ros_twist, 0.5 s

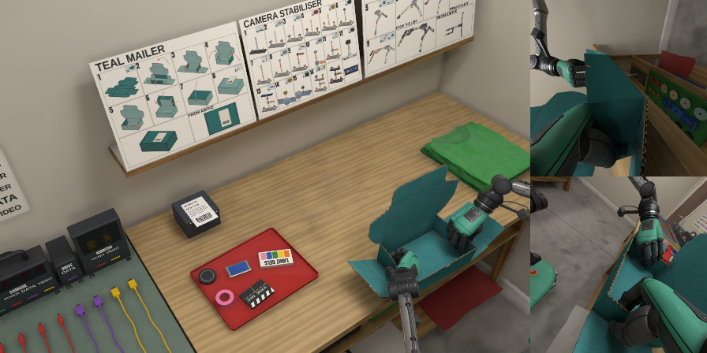R 458 -123 873, 0 0 -100, 6 100 0, 3, tips 15 35 124, 21 53 125, 4 52 126, -13 51 122, -28 52 109. L 517 105 871, 76 -9 -64, 11 99 0, 0, tips 14 -37 125, 21 -50 125, 4 -51 126, -13 -50 122, -27 -52 109. Base. Camera -29 888 2019, 63 -40 -66, -55 -83 -2

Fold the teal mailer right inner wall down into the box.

right_twist: {linear: {x: -0.003, y: -0.018, z: 0.142}, angular: {x: 0.08, y: -0.02, z: -0.08}}
right_gripper: {position: 0.046}
right_thumb: {thumb_x: 0.000, thumb_y: -0.039, thumb_z: 0.000}
right_index: {index_x: 0.000, index_y: 0.046, index_z: 0.000}
right_middle: {middle_x: 0.000, middle_y: 0.045, middle_z: -0.001}
right_ring: {ring_x: 0.000, ring_y: 0.049, ring_z: 0.000}
right_little: {little_x: 0.001, little_y: 0.048, little_z: 0.000}
left_twist: {linear: {x: 0.000, y: 0.000, z: 0.000}, angular: {x: 0.00, y: 0.00, z: 0.00}}
left_gripper: {position: 0.000}
left_thumb: {thumb_x: 0.000, thumb_y: 0.000, thumb_z: 0.000}
left_index: {index_x: 0.000, index_y: 0.000, index_z: 0.000}
left_middle: {middle_x: 0.000, middle_y: 0.000, middle_z: 0.000}
left_ring: {ring_x: 0.000, ring_y: 0.000, ring_z: 0.000}
left_little: {little_x: 0.000, little_y: 0.000, little_z: 0.000}
cmd_vel: {linear: {x: 0.000, y: 0.000}, angular: {z: 0.000}}
